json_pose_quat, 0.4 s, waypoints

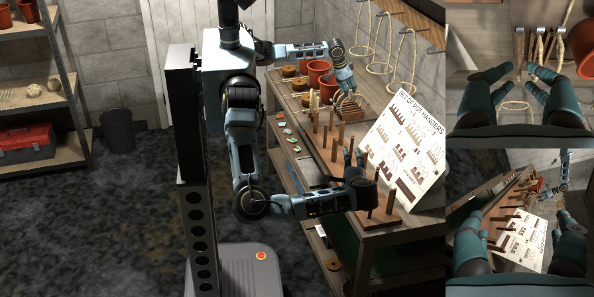R 391 -215 1010, 4 92 -39, 20 37 91, 112, tips 19 -66 131, 19 66 131, -19 66 131, -19 -66 131. L 561 465 910, 34 6 -94, -18 98 0, 19, tips 19 18 131, 19 -18 131, -19 -18 131, -19 17 131. Base. Camera 50 -1322 1931, -3 81 -59, 100 -1 -7
{"right": {"position": [0.391, -0.215, 1.010], "rotation": [0.041, -0.095, -0.827, -0.553], "gripper": 0.112, "thumb": [0.019, -0.066, 0.131], "index": [0.019, 0.066, 0.131], "middle": [-0.019, 0.066, 0.131], "ring": [-0.019, -0.066, 0.131]}, "left": {"position": [0.561, 0.465, 0.910], "rotation": [0.173, -0.089, 0.981, 0.015], "gripper": 0.019, "thumb": [0.019, 0.018, 0.131], "index": [0.019, -0.018, 0.131], "middle": [-0.019, -0.018, 0.131], "ring": [-0.019, 0.017, 0.131]}, "base": [0.000, 0.000, 0.000]}

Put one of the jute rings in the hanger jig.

{"left": {"position": [0.572, 0.465, 0.878], "rotation": [0.172, -0.086, 0.981, 0.014], "gripper": 0.008, "thumb": [0.019, 0.012, 0.131], "index": [0.019, -0.013, 0.131], "middle": [-0.019, -0.013, 0.131], "ring": [-0.019, 0.012, 0.131]}}
